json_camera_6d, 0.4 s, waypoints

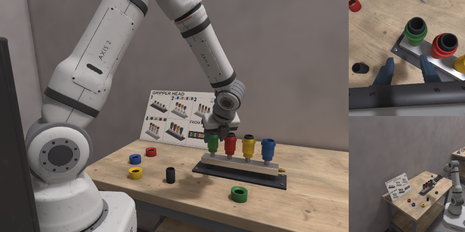R 140 79 830, -8 62 78, 98 -7 16, 46. Camera 432, -2 -97 -23
{"arm": {"position": [0.140, 0.079, 0.830], "rotation": [-0.157, -0.781, 0.604, 0.984, -0.071, 0.163], "gripper": 0.046}}

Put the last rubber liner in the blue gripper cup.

{"arm": {"position": [-0.006, 0.166, 0.824], "rotation": [-0.345, -0.735, 0.583, 0.911, -0.113, 0.397], "gripper": 0.046}}
